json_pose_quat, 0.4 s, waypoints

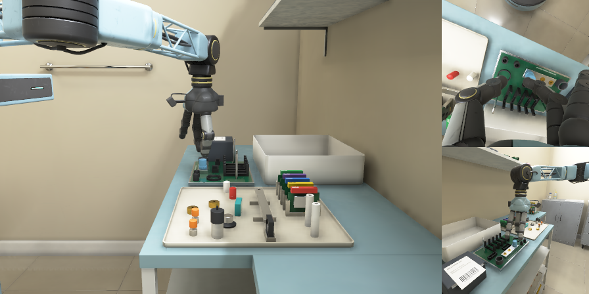R 650 192 106, -2 5 -100, -44 90 5, 31, tips 0 -28 175, 30 123 159, 0 26 178, -30 122 159. Camera 830 -856 321, -12 97 -20, 99 12 0
{"arm": {"position": [0.650, 0.192, 0.106], "rotation": [0.003, 0.224, -0.974, -0.024], "gripper": 0.031, "thumb": [0.000, -0.028, 0.175], "index": [0.030, 0.123, 0.159], "middle": [0.000, 0.026, 0.178], "ring": [-0.030, 0.122, 0.159]}}

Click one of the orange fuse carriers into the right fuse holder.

{"arm": {"position": [0.670, 0.031, 0.113], "rotation": [0.006, 0.262, -0.965, -0.025], "thumb": [0.000, -0.029, 0.176], "index": [0.030, 0.125, 0.157], "ring": [-0.030, 0.124, 0.157]}}
